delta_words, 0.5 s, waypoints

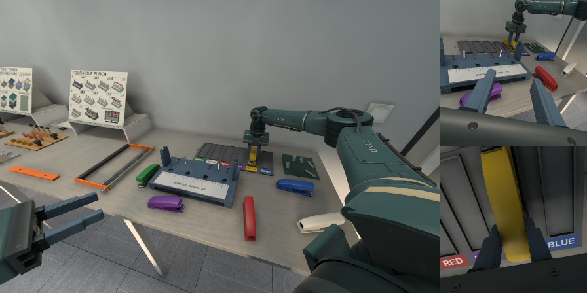R 163 434 581, -1 100 0, 96 1 -26, 30. L -257 265 180, 70 17 69, 70 -1 -71, 48. Base. Camera 1341, 0 55 83, 100 0 0

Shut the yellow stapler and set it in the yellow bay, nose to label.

R up 15 near 1 tipnear 1 close 10 L away 1
